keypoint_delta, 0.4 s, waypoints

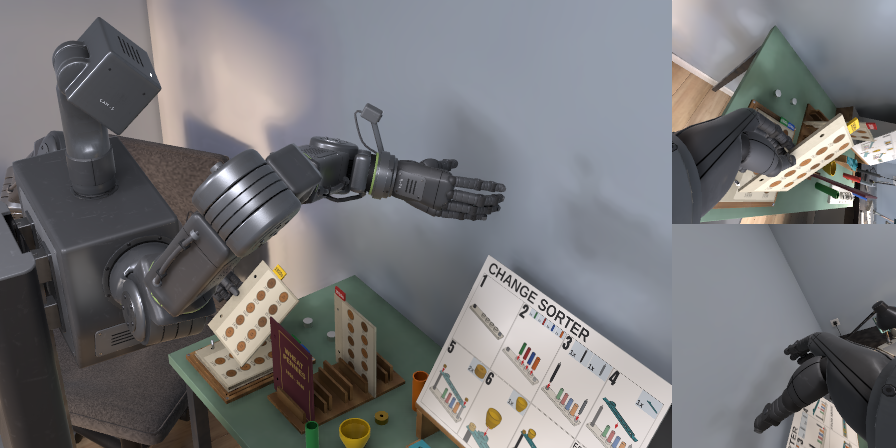R 177 813 1318, 81 27 52, 55 -5 -83, 81, tips 13 -10 103, 18 89 104, 3 90 105, -11 90 102, -24 88 86. L -216 1340 1752, 54 5 -84, -54 -74 -39, 0, tips 12 -32 104, 20 -44 105, 5 -44 105, -8 -34 48, -18 -34 44. Base. Camera 2208, -1 56 83, 100 2 0

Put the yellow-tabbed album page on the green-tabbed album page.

R500500500 L494538500504494502493502495t502482492i498508497m500508495r500500500l500500500 B500500500
